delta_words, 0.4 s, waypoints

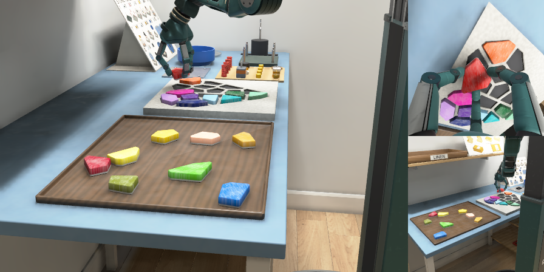R -73 323 1577, 7 99 8, 99 -7 -10, 49, tips 0 -33 153, 28 16 152, -29 16 152. Base. Camera 395, 0 32 95, 100 0 0

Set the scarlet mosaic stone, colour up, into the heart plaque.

R right 2 up 1 away 9 tipaway 1 cw 3 close 15t500506498i496496499m505495499 B500500500
